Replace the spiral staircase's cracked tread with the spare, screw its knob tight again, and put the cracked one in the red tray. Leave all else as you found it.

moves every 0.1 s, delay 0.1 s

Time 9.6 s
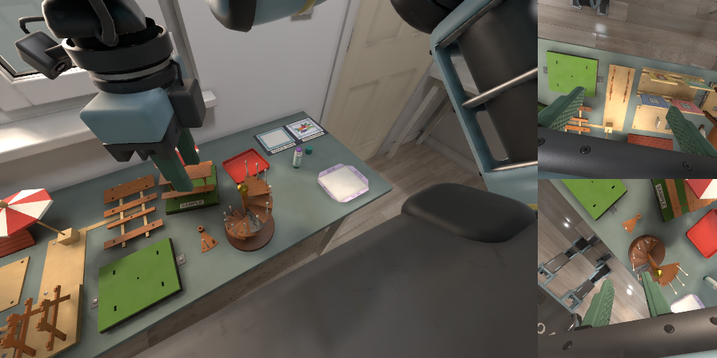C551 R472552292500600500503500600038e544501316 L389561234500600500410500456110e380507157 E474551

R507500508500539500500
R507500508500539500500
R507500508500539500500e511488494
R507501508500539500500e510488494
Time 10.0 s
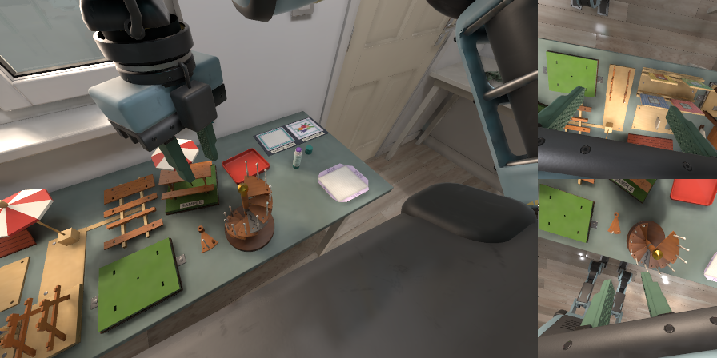C551 R475552295500600500558501581038e549497315 L389561234500600500410500456110e380507157 E474551

R507501508500540500500e509499501
R507502508500540500500e508503503
R508504509500540499500e507505504
R507504509500539500500e508504503
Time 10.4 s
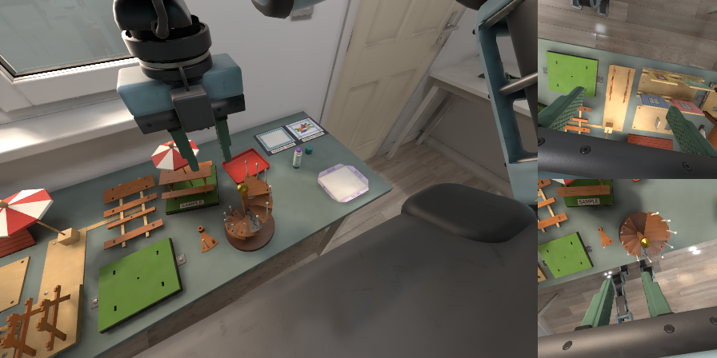C551 R478552299500600500594500534038e553495314 L389561233500600500410500456110e380507157 E474551

R507505508500539500500e508500501
R507507508500540500500e508499500
R507509508500540500500e508499500
R507514508500539499500
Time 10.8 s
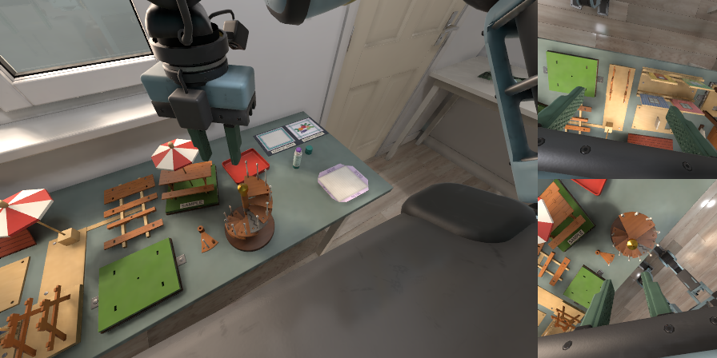C551 R481555303500600500597500475038e556496315 L389561234500600500410500456110e380507157 E474551

R507517508500538500500
R506525508500536500500
R505531506500530500500
R503527504500518500500
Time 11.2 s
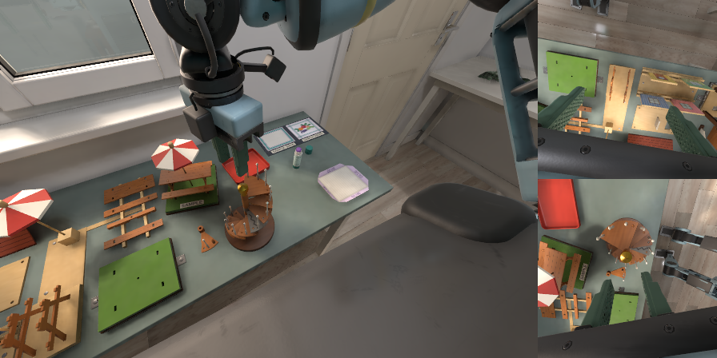C551 R484564306500600500570500428038e559496315 L389561234500600500410500456110e380507157 E474551

R502519502500507500500
R501509500
R500503499
R500500500500500500500
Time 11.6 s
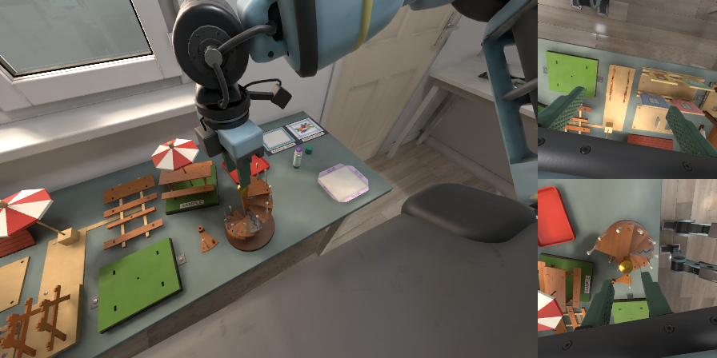C551 R485571306500600500561500421038e559498317 L389561234500600500410500456110e380507157 E474551

hold
R500501500500501500500
R501505501500505500500
R503512503500510500494
R503522503500510500500
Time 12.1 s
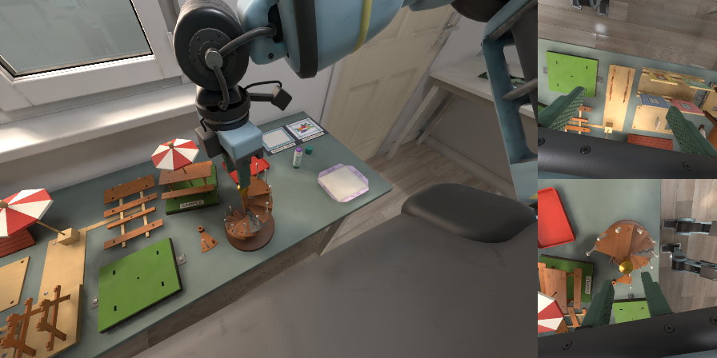C551 R485572307500600500559500419038e559498317 L389561234500600500410500456110e380507157 E474551

R502529503500506500500
R500525501500503500500
R500517500
R500508500
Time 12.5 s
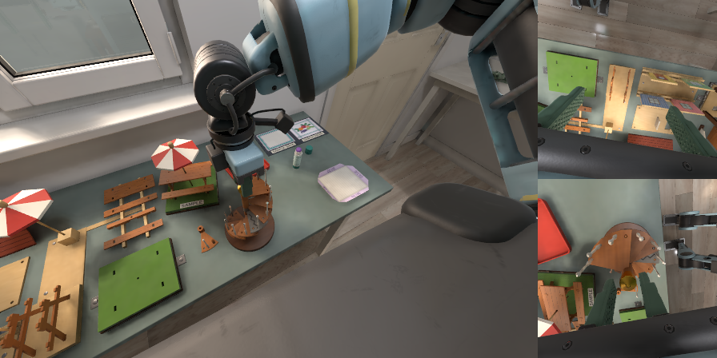C551 R486583308500600500550500413032e557502319 L389561233500600500410500456110e380507157 E474551

hold
hold
R500499500500500500480
hold
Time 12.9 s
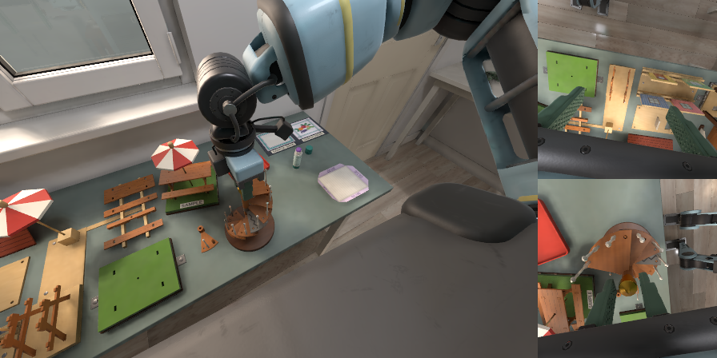C551 R486585308500600500550500413032e557503319 L389561234500600500410500456110e380507157 E474551

R500500500
hold
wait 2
R500502500500497500500
R500504500500493500500
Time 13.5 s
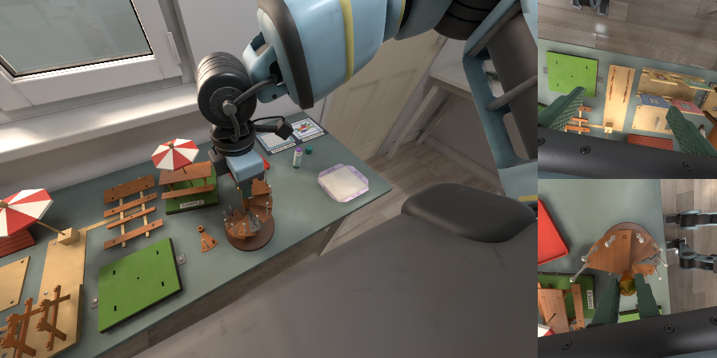C551 R486585308500600500550500413021e557503319 L389561234500600500410500456110e380507157 E474551

R500504500500488500500
R500504500500483500500
R500504500500474500500e500504502
R500504500500465500500
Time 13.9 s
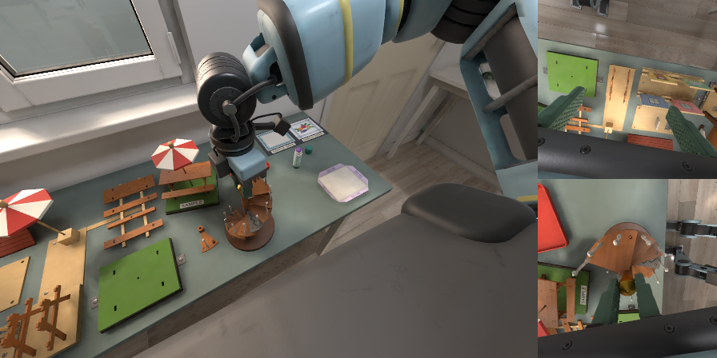C551 R486585308500600500564500423021e557504320 L389561234500600500410500456110e380508157 E474551

R500504500500456500500
R500504500500451500500
R500504500500448500500
R500504500500447500500e501512505
